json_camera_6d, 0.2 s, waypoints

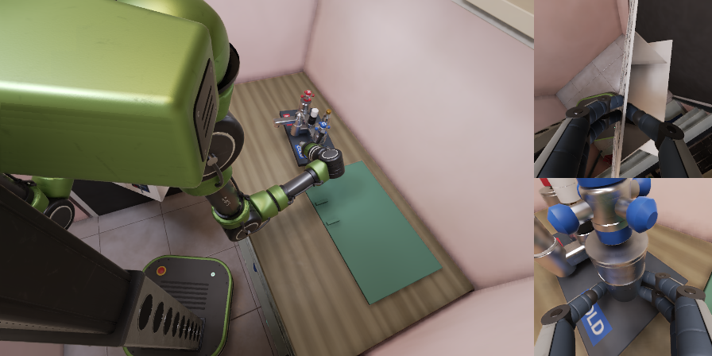R 197 -125 1031, 25 -24 94, 92 36 -15, 42, tips 0 -30 146, 12 32 147, -12 27 147. L -566 -166 831, -36 54 76, 36 -67 65, 0, tips 0 7 144, 12 -6 146, -12 -7 146. Base. Camera 1671, 8 -56 -82
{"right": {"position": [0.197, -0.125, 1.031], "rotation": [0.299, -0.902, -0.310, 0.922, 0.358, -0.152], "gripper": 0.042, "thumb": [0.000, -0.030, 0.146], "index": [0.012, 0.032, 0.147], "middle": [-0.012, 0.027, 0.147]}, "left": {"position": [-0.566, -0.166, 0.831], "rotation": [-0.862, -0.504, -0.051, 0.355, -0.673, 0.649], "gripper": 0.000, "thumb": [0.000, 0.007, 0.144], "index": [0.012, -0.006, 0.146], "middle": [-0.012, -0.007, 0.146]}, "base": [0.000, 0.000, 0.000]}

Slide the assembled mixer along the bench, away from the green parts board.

{"right": {"position": [0.197, -0.150, 1.048], "rotation": [0.288, -0.908, -0.306, 0.930, 0.341, -0.138], "gripper": 0.030, "thumb": [0.000, -0.022, 0.144], "index": [0.012, 0.023, 0.145], "middle": [-0.012, 0.020, 0.145]}, "left": {"position": [-0.566, -0.167, 0.831], "rotation": [-0.862, -0.504, -0.051, 0.355, -0.673, 0.649], "gripper": 0.000, "thumb": [0.000, -0.017, 0.130], "index": [0.012, 0.017, 0.132], "middle": [-0.012, 0.017, 0.132]}, "base": [0.000, 0.000, 0.000]}
